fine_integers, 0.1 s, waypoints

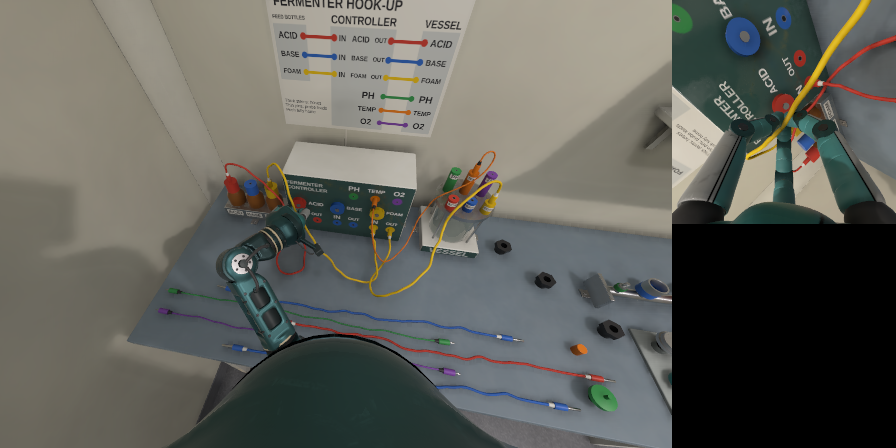R 551 101 170, 84 -10 -54, -17 89 -43, 0, tips 0 -6 153, 6 3 153, -6 4 153. Base. Camera 105 -1 695, 61 -1 -79, -1 -100 0
55099,10140,16996,-4448,21130,-3751,0,0,-630,15322,586,338,15338,-635,367,15305,0,0,0

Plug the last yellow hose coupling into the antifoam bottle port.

53779,13601,16026,-4349,21152,-3714,0,0,514,14746,-842,-420,14481,709,-343,14491,5,0,4
